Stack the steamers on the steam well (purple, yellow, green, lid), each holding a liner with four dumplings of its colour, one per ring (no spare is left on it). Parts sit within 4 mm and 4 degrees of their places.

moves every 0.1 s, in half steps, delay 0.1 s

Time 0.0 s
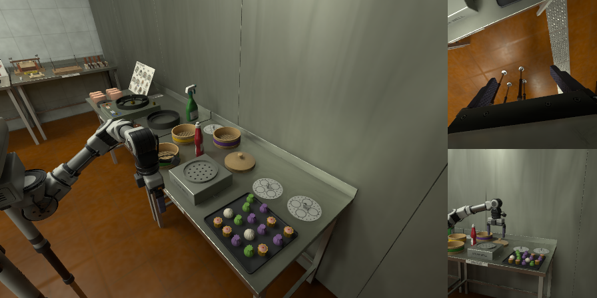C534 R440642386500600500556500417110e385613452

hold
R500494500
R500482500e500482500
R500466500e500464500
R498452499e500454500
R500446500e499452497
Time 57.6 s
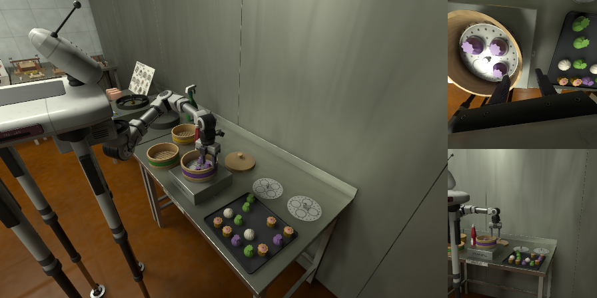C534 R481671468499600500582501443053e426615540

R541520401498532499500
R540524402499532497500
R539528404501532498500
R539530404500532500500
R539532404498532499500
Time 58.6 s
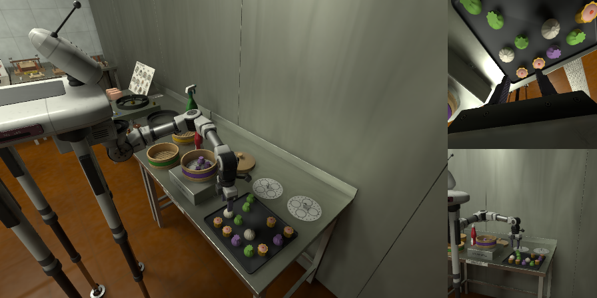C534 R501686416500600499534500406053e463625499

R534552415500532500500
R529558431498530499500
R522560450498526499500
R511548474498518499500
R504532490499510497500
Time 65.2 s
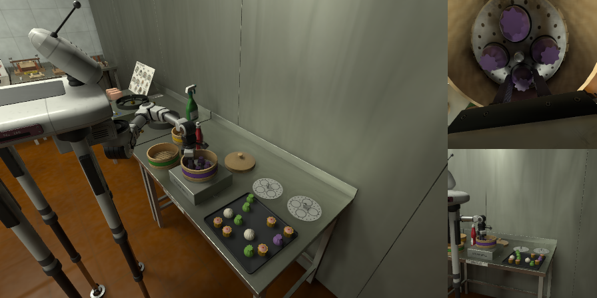C534 R455689492500600500501500400040e390637556

hold
hold
hold
R500486500
R500470500
R500444504500494500500
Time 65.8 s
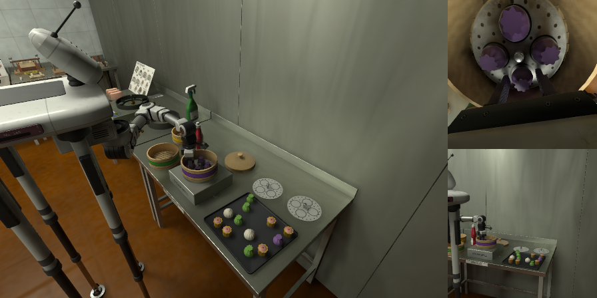C534 R455690492500600500501500400053e390637556

R497422512500486500500
R488416535500480500500
R477426556500474500500e431448497
R466448580500470500500e401448492
R461472596499470502500e393472490
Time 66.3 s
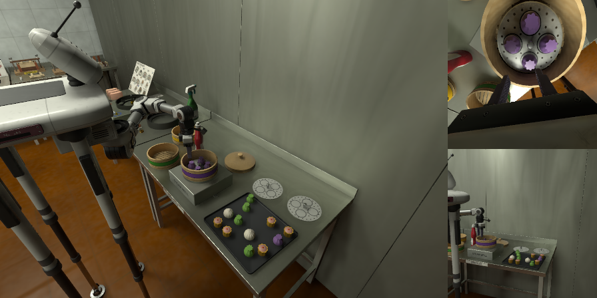C534 R453671499501600500515500401053e382626555

R458490601499470502500e400506490
R460498602500470500500e408508485
R460500602500470500500e410480474
R459502604502472501500e421474472
R457504603502472501500
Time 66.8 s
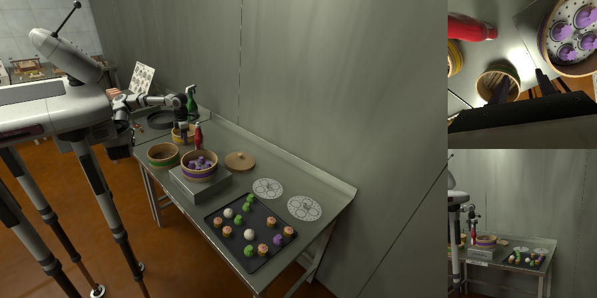C534 R442667526500600499542499409053e356622551

R460508602502470501500
R459510604502470501500
R458510601500470500500
R458510601500470500500
R460514602502470501500
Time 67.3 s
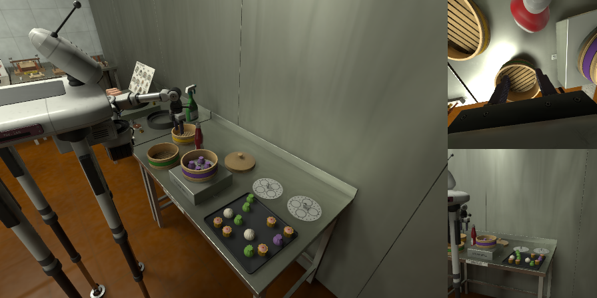C534 R432668551500600500563500422053e342624546

R460516602503470499500
R461520600503470499500
R461522600500472500500
R462528599500472500500
R463532597502470501500
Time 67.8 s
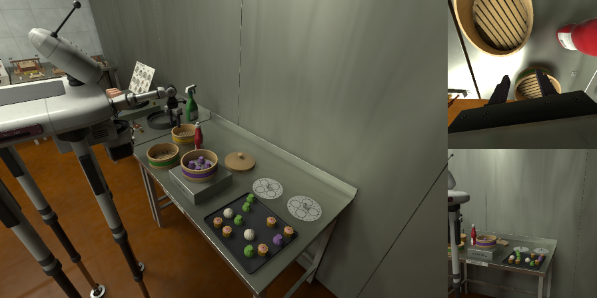C534 R420673581500600499583499445053e338627545

R461536596502470501500
R463542593502470501500
R466552588502472501500
R475560570502474501500
R483562550503476499500
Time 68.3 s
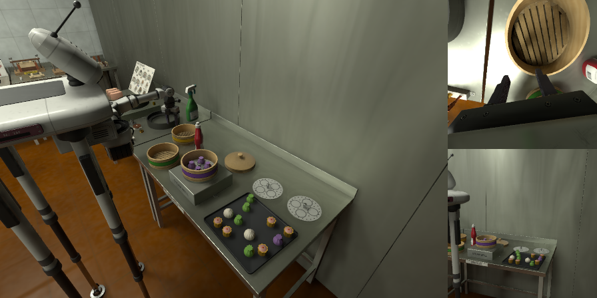C534 R410684606500600499595500469053e341632547

R493552526503484499500
R499536509500490500500
R502518501500496500500
hold
hold
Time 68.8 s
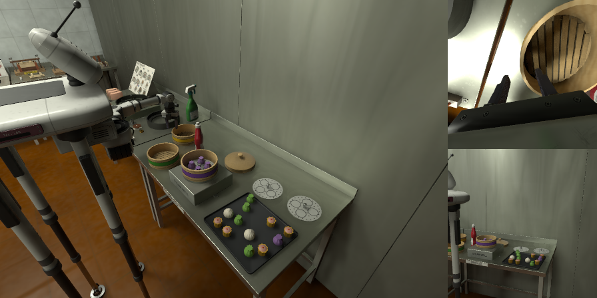C534 R408695613500600500598500482053e344638549

hold
R500510500500500500479
R502522501
R503530499
R501532498
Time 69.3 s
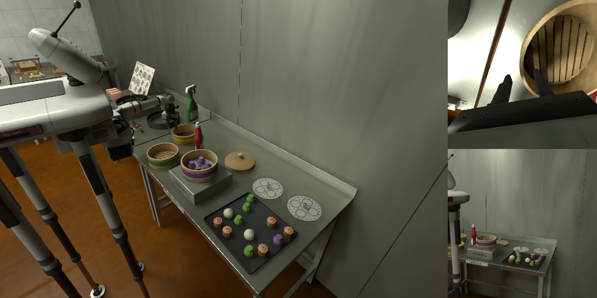C534 R408698613500600500598500482038e344639549

R498530499
R500526500
R500518500
R500512500
R500506500
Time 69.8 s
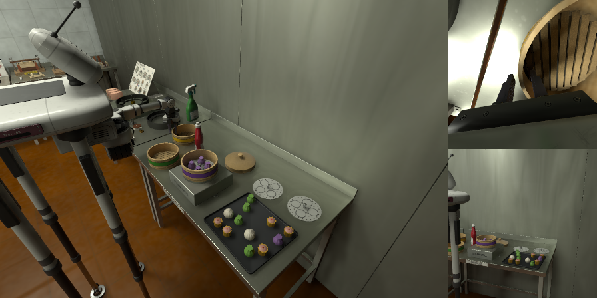C534 R408705613500600500598500482032e344642549

hold
hold
R500500500500500500468
hold
hold
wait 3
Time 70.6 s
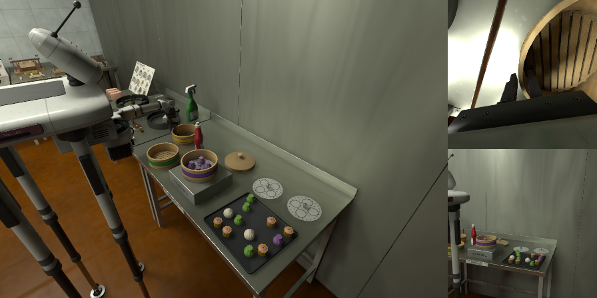C534 R408705613500600500598500482021e344642549

hold
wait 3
R500488500
R500470500
R501442498
R501418498501502498500
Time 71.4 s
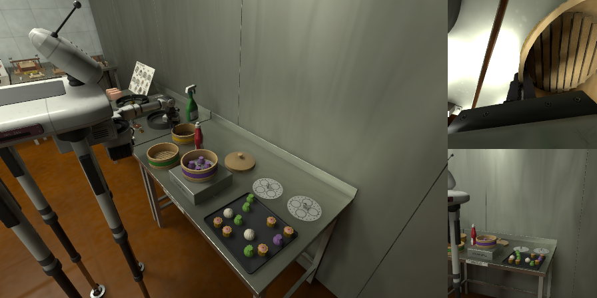C534 R408703613500600500598500482006e344641549

R499400497501504498500
R501392494499506497500
R504390490498506499500
R505392484500506500500
R508392479500506500500
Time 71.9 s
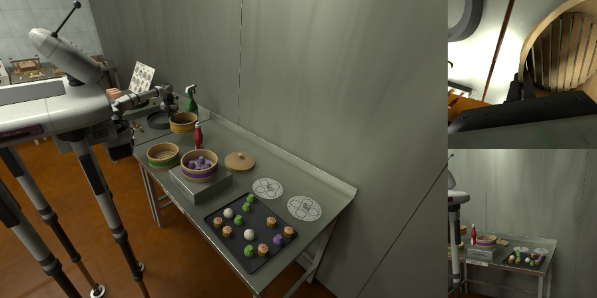C534 R408680612500600500598500479006e344628548

R509394475498506499500
R511396467498506499500
R514400459500506500500
R517406450501506498500
R523412441499506497500
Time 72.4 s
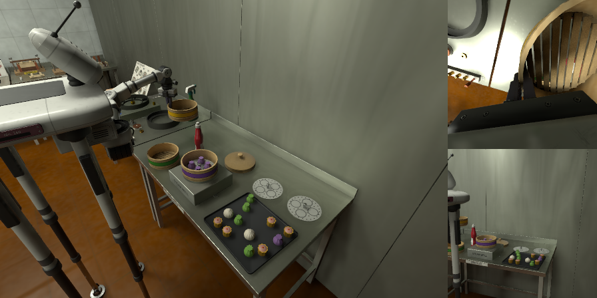C534 R411650604499600500596501473006e345614545

R526426429498506499500
R530440418498506499500
R534458408498506499500
R535472402498506499500
R538484398498506499500
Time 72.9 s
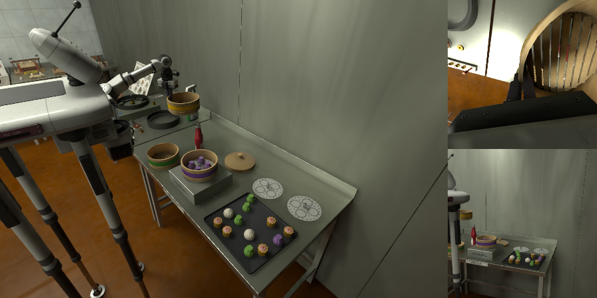C534 R417632586500600500595500468006e344605541

R539492397498506499500
R539498397498506499500e503500502
R539502397498506499500e508502505
R540506398498506499500e512494503
R540508398499506497500e518494504
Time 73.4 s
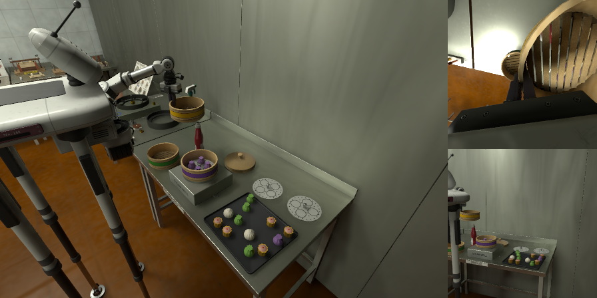C534 R428630556499600500592501462006e344602540

R539510397498506496500e525504513
R539514397497506498500e532498513
R539520400498506499500e537488509
R539526400498506499500e541484507
R538536401497508498500e542486508
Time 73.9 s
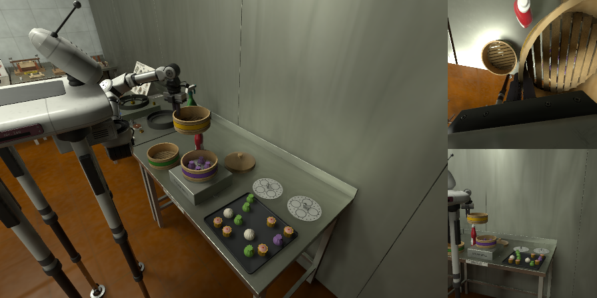C534 R437633529499600501590501457006e351599542

R535546406497508498500e554508520
R531564420499506497500e560532533
R526580436499506497500
R518584457497506498500
R508578476497506498500
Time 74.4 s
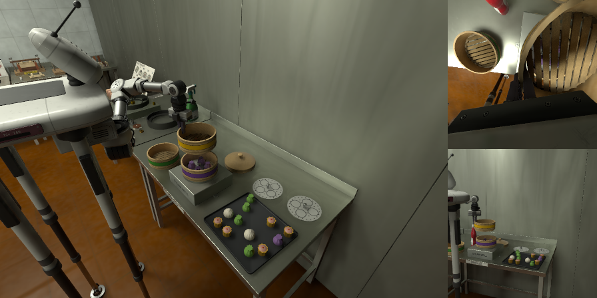C534 R446648507499600501587501451006e365601547

R503558492
R501536498
R501516498
hold
R500498500
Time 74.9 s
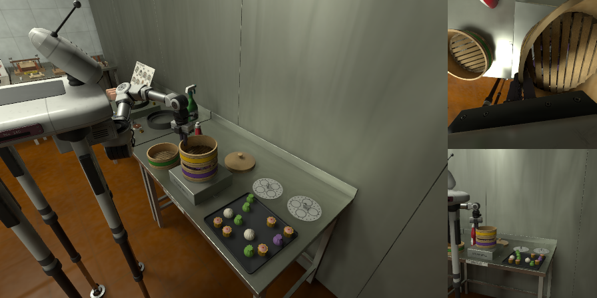C534 R447662503500600500586500449006e368607549

hold
hold
R500506500
R500512500
R500516500499502497500
R500518500
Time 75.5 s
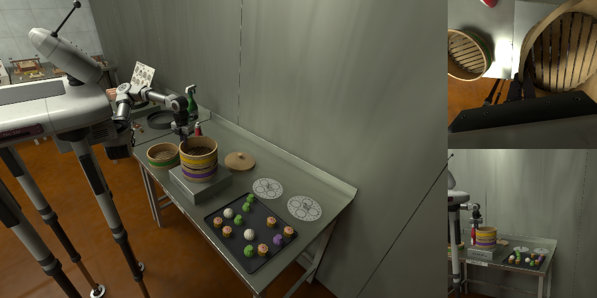C534 R446664503500600500586500449006e368607550

R500516500498500499500
R500514500
R502510501
R500506500
hold
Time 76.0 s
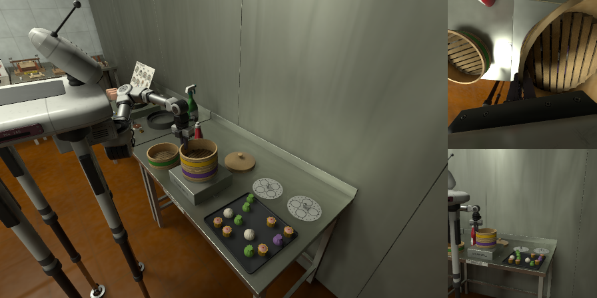C534 R447668504500600499586500449006e368610550

hold
hold
R500502500500500500527
hold
hold
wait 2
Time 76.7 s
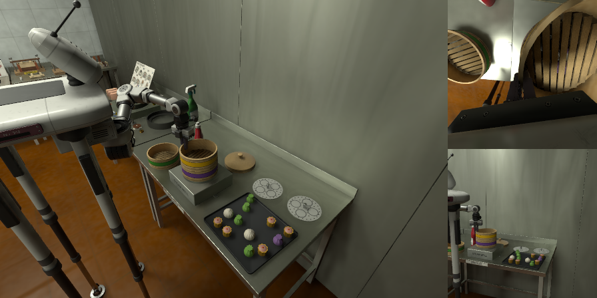C534 R446668504500600499586500449006e369609551

hold
hold
hold
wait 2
R501488498500500500503
R502472501e498482492
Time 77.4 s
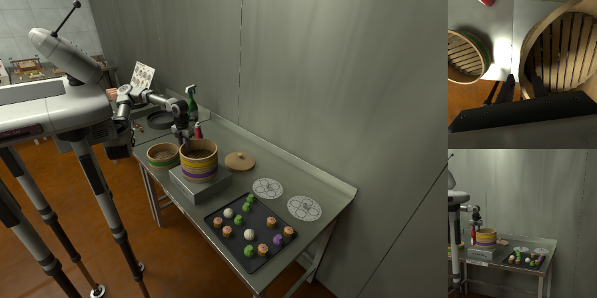C534 R446668504500600499586500449033e368610551

R506448506
R516430512503500499500
R539438532504500498500
R563460551504500498500
R577486565504500498500
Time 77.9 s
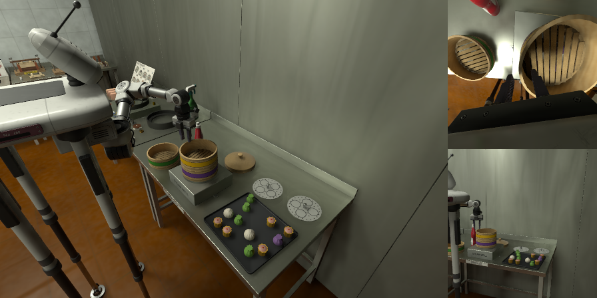C534 R449656506501600501586500448036e370604548

R584506569505500496500
R584520569507500497500
R584526569507500497500e557510503
R584532569507500497500e554514503
R581536570505500496500e557520503
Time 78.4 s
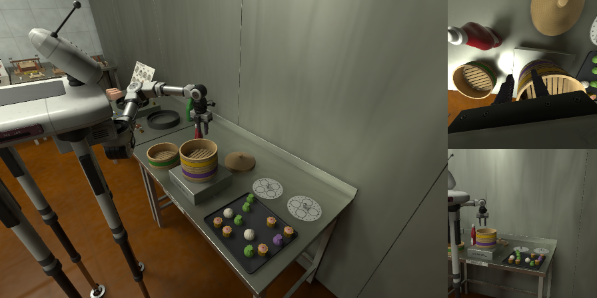C534 R470655523503600504586500449036e385606550

R581538567506500494500
R581540567508500495500
R581542567507500497500
R581544567505500496500
R581546567506500494500
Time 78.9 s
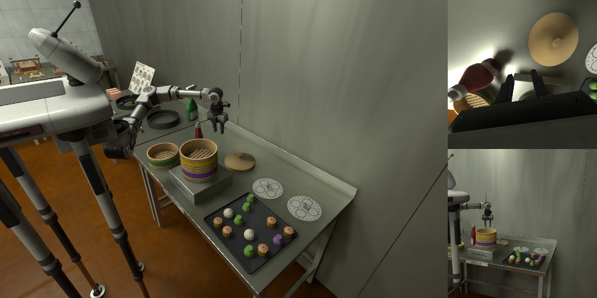C534 R494665542506599509586500449036e401612550

R582546565508500495500
R580548564507500497500
R578550563505500496500
R576554564506500494500
R573556560508500495500
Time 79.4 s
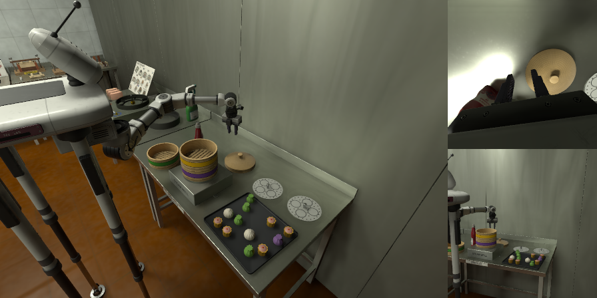C534 R515677560508599513586499449036e420622545

R564560552507500497500
R550558541505500496500
R529548525
R513534510504500498500
R503518502
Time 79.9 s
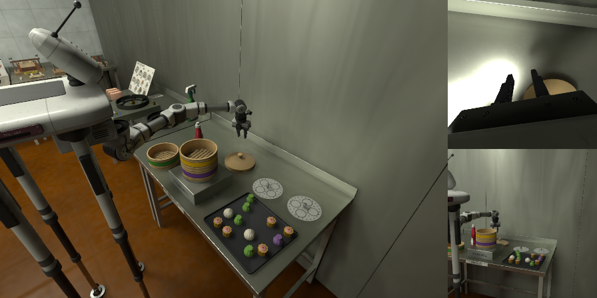C534 R530691572511598517586499449036e436632537

hold
hold
hold
hold
B499496500
B498492500
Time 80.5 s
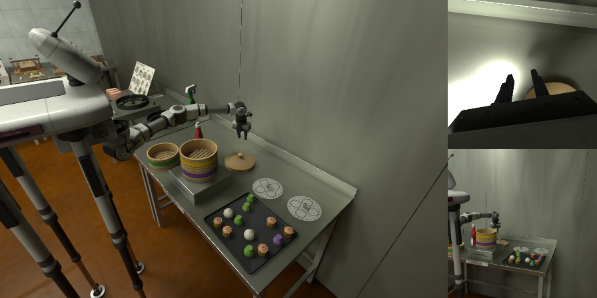C534 R530693572512598518586499449036e436633537

R501500498 B496487500
B494482500
B493478500
B492474500
B492471500
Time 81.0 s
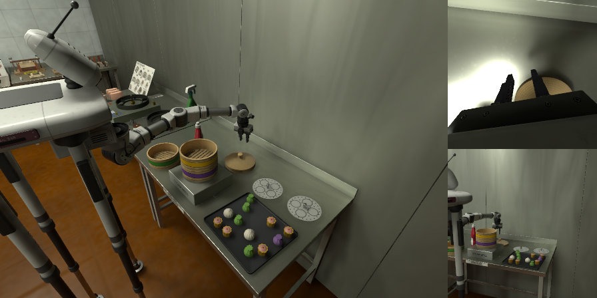C534 R532693564512598518586499449036e438633529

B491468500
B489465500
B488462500
B488459500
B487458500
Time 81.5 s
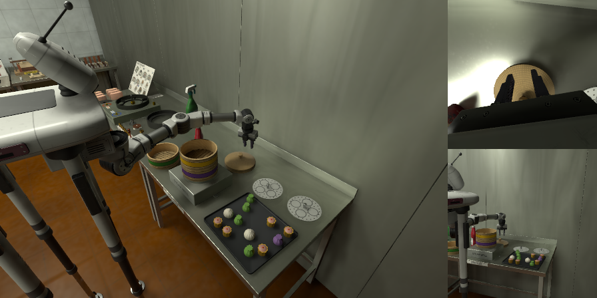C534 R538693544512598518586499449036e444633511

B487457500
B487456500
B487455500
B486456500
B486456500
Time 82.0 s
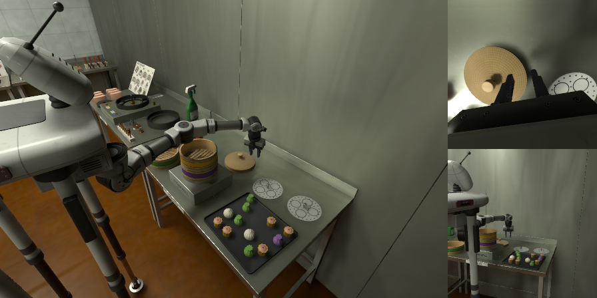C534 R546693521512598518586499449036e451633488

B487457500
B488459500
B488461500
B489463500
B490466500
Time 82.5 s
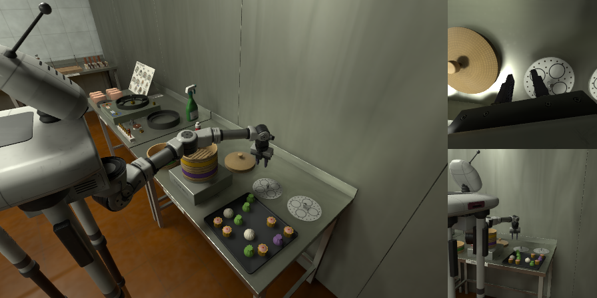C534 R552694499511598518586499449036e458633466

B491469500
B491472500
B493476500
B494480500
B495484500
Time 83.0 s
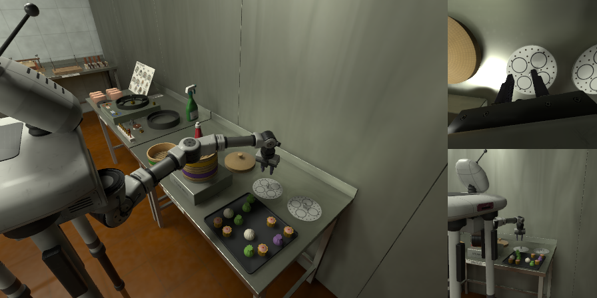C534 R557693483512598518586499449036e462633449

B496489500
B498493500
hold
hold
hold
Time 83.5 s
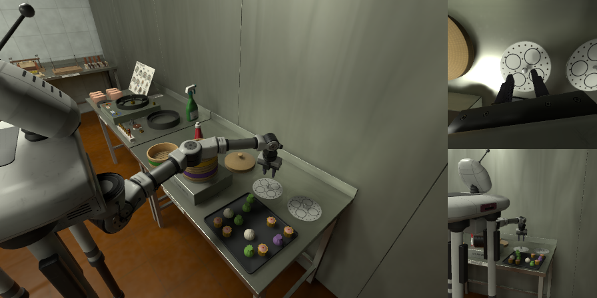C534 R558693479511598518586499449036e464633444

hold
hold
hold
hold
R501514498
R502530497
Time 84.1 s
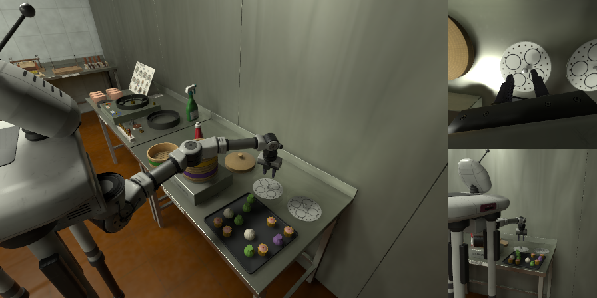C534 R558694479512598518586499449036e464633444

R503540495
R501542494
R500542496
R500540500
R500540500
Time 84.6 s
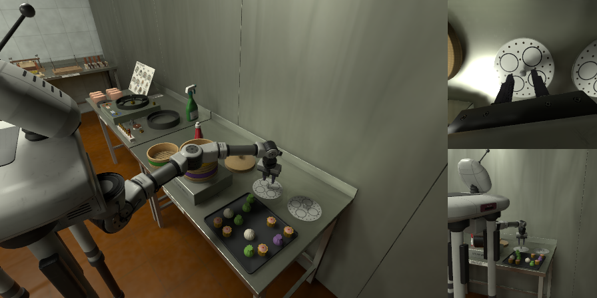C534 R558704478511598518586499449036e464638444

R500536500
R499532502
R500526500
R500518500
R500512500
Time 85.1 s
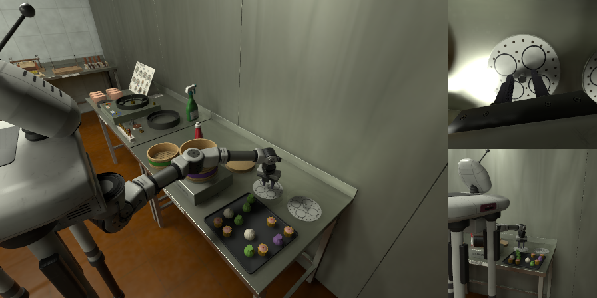C534 R558712478511598518586499449036e465643443

hold
hold
hold
R500500500500500500464
hold
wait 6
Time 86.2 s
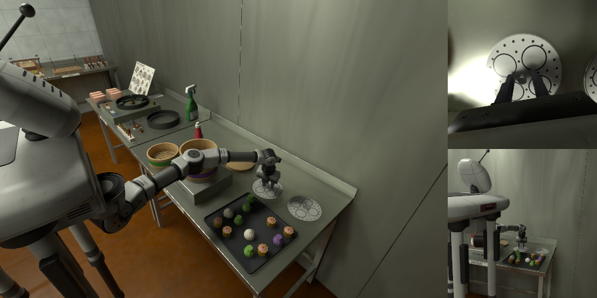C534 R558714478512598518586499449032e465644443

hold
hold
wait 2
R500488500
R500472500
R497446501500496500500
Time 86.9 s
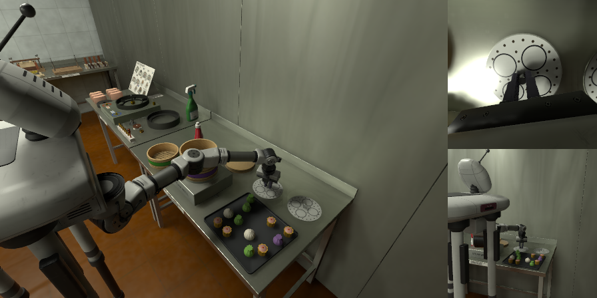C534 R559712478511598518586499449015e465643443

R489422503500488500500
R478406505500480500500
R465402507500476500500
R450406509500472500500
R440410510500472500500
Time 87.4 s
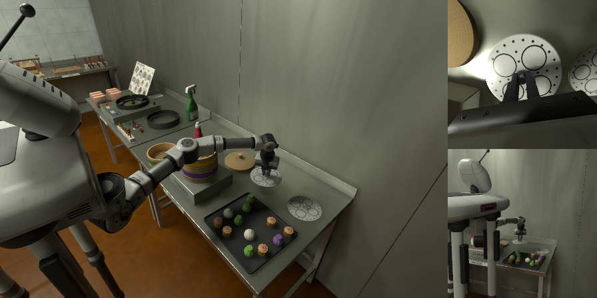C534 R554693479509598519592499460015e460632447

R434414511499472502500
R430418510499472502500
R427422511500472500500
R423424511500470500500
R420426511499470502500
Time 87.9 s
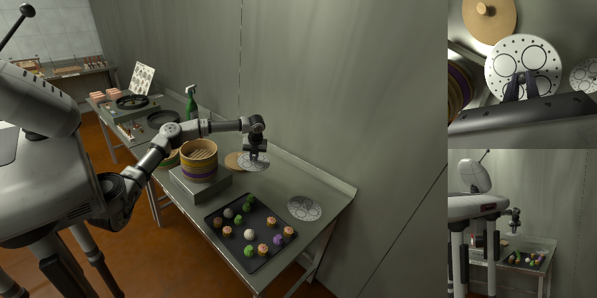C534 R534669482504598521599499488015e445618453

R419430513499472502500
R416434514500472500500
R412436513500472500500
R409442514498472499500
R406450514498472499500
